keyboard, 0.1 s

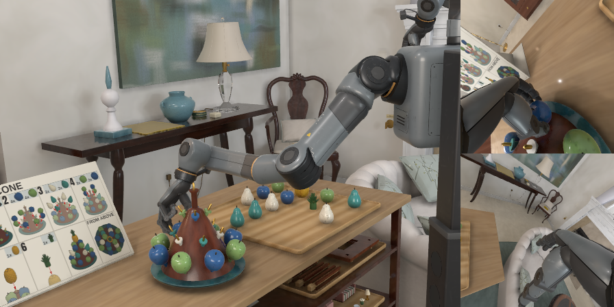R 614 140 1889, 0 100 0, -4 0 100, 96, tips 17 -13 122, 29 106 123, 6 107 125, -18 107 121. L -166 557 1481, 22 88 -42, 91 -33 -23, 43, tips 17 -15 124, 26 -74 125, 6 -74 124, -13 -42 57. Base. Camera 645, -1 23 97, 100 4 0

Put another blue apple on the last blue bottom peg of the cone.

L> f2 s1 x15
